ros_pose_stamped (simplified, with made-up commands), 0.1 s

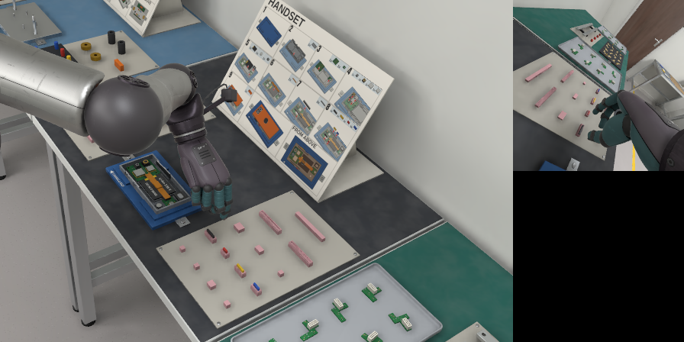R 471 -177 94, 0 0 -100, -1 -100 0, 21, tips 14 24 127, 24 73 129, 5 48 114, -10 41 66, -21 39 59. Base. Camera -64 -952 979, 48 59 -64, 81 -58 7
pose: {position: {x: 0.4712, y: -0.1767, z: 0.0943}, orientation: {x: -1.000, y: 0.004, z: 0.001, w: 0.000}}
gripper: {position: 0.0214}
thumb: {thumb_x: 0.0144, thumb_y: 0.0243, thumb_z: 0.1267}
index: {index_x: 0.0236, index_y: 0.0735, index_z: 0.1289}
middle: {middle_x: 0.0051, middle_y: 0.0478, middle_z: 0.1141}
ring: {ring_x: -0.0101, ring_y: 0.0406, ring_z: 0.0659}
little: {little_x: -0.0211, little_y: 0.0391, little_z: 0.0592}
base: {forward: 0.0000, left: 0.0000, turn_left: 0.000}

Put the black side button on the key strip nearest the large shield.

pose: {position: {x: 0.4712, y: -0.1768, z: 0.0942}, orientation: {x: -1.000, y: 0.004, z: 0.001, w: 0.000}}
gripper: {position: 0.0681}
thumb: {thumb_x: 0.0154, thumb_y: -0.0117, thumb_z: 0.1227}
index: {index_x: 0.0176, index_y: 0.1055, index_z: 0.1239}
middle: {middle_x: 0.0061, middle_y: 0.0438, middle_z: 0.0761}
ring: {ring_x: -0.0102, ring_y: 0.0406, ring_z: 0.0660}
little: {little_x: -0.0212, little_y: 0.0391, little_z: 0.0590}
